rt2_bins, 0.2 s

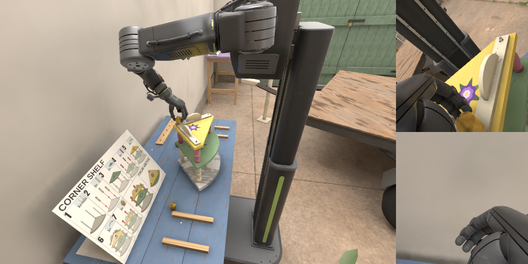R 421 -380 471, 14 51 -85, 96 -26 0, 30, tips 13 18 104, 17 61 105, 3 60 105, -10 61 102, -24 62 92. L 361 3 286, 1 1 -100, 100 4 1, 23, tips 12 -21 105, 21 -56 106, 5 -56 106, -8 -33 56, -18 -33 50. Base. Camera 87 742 729, 20 -81 -55, -98 -21 -4

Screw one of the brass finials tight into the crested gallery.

0 128 128 128 128 128 128 157 128 128 128 128 128 128 128 128 128 128 128 128 128 128 128 128 128 127 127 128 128 232 128 125 127 128 129 128 128 128 127 128 128 127 128 128 127 128 128 128
